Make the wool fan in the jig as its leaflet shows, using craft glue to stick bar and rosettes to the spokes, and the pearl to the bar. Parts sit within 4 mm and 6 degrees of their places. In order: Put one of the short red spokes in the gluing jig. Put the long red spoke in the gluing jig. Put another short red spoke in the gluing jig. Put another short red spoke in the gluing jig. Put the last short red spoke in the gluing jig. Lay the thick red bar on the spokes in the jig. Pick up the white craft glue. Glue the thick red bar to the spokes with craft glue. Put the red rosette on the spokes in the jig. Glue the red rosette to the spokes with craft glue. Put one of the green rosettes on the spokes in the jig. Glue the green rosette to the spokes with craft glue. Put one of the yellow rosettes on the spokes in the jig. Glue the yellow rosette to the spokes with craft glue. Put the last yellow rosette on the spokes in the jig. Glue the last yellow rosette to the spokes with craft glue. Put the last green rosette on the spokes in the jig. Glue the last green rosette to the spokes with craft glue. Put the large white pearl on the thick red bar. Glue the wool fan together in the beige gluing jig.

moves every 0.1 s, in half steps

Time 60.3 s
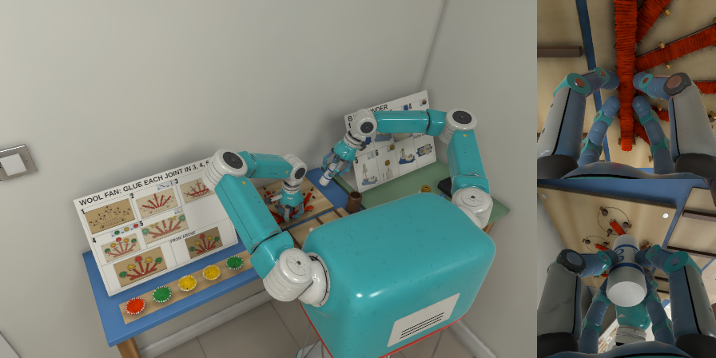C541 R559725525460591495486488402026t500480623i520500623m500520623r480500623e653675520 L521753497500600501403500526022t500517623i518500623m500482623r482500624e474668452

R474524510500502500500i483503492r517503492e468506505 Lt500499500m500501500r501500500
R453548518i483503492r517503492 Lt500501500i501500500m500499500r499500500
R463544515i483503492r517503492 L500498500t500502500i502500500m500498500r498500500
R487528506i483503492r517503492 L500496500t500504500i504500500m500496500r496500500
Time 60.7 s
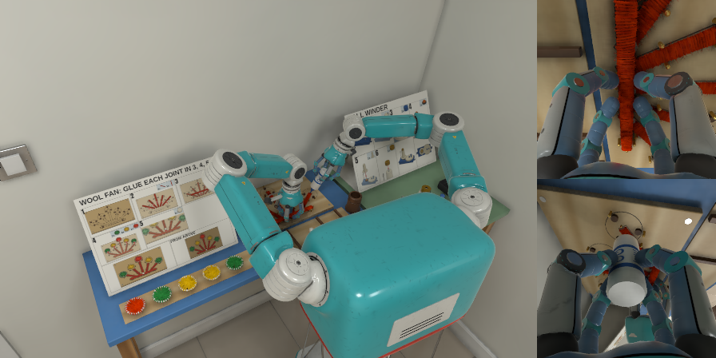C541 R552734528460591495485488402026t500480623i520500623m500520623r480500623e645678522 L521753497500600500403500526024t500519623i519500623m500481623r481500624e474668452

R500510500i483503492r517503492 L501486498t500505500i505500500m500495500r495500500
R501500498i483503492r518503492 L498476494t500512500i513500500m500486500r487500500
R501488498i483503492r518503492 L483474478t500518499i519500500m500481499r481500499
R495482497i483503492r517503492 L466478456t500516499
